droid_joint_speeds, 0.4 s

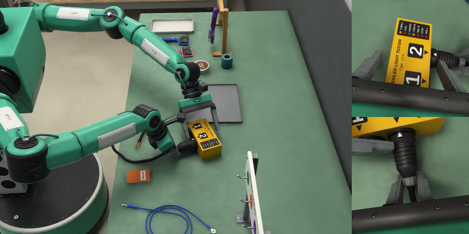R joints 113 58 -122 104 -94 53 30, 655 -339 19, 41 12 -91, 28 -96 0, 23. L joints 97 -17 -115 35 -37 42 -39, 751 -284 53, 20 -68 -71, -96 -29 0, 99. Torso joints 462. Camera 654 -1264 1075, 1 72 -70, 100 -4 -3

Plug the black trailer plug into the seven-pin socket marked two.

[0.00, 0.00, 0.00, 0.00, 0.00, 0.00, 0.00, 1.00, 0.09, 0.04, -0.12, 0.11, 0.17, -0.05, -0.02, 0.10, 0.000]
